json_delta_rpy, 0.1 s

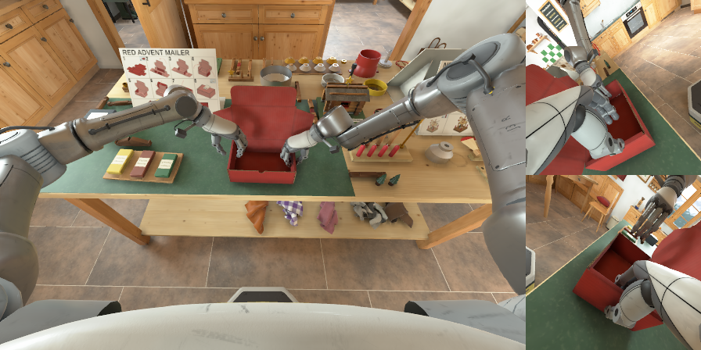R 635 -118 799, 1 4 -100, 4 100 4, 8, tips 17 38 133, 26 62 135, 7 62 134, -11 62 131. L 609 112 889, 0 -5 -100, -1 100 -5, 37, tips 14 -25 134, 25 -77 136, 7 -78 135, -11 -78 131. Base. Head 0 54. Camera 129 0 1428, 58 0 -82, 0 -100 0

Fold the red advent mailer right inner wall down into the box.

{"right": {"position": {"x": 0.8, "y": -0.2, "z": 20.7}, "rotation": {"roll": 1.1, "pitch": -0.1, "yaw": 0.0}, "grip": 0.09, "thumb": {"thumb_x": -0.2, "thumb_y": -1.5, "thumb_z": 0.0}, "index": {"index_x": 0.3, "index_y": 1.6, "index_z": 0.0}, "middle": {"middle_x": 0.3, "middle_y": 2.2, "middle_z": 0.2}, "ring": {"ring_x": 0.0, "ring_y": 1.2, "ring_z": 0.0}}, "left": {"position": {"x": 6.3, "y": 6.7, "z": -5.3}, "rotation": {"roll": -0.7, "pitch": 0.1, "yaw": -0.9}, "grip": 0.30, "thumb": {"thumb_x": -0.4, "thumb_y": -1.8, "thumb_z": -1.0}, "index": {"index_x": 0.0, "index_y": 0.4, "index_z": -1.0}, "middle": {"middle_x": 0.0, "middle_y": -1.9, "middle_z": -1.0}, "ring": {"ring_x": 0.0, "ring_y": 1.1, "ring_z": 0.0}}}
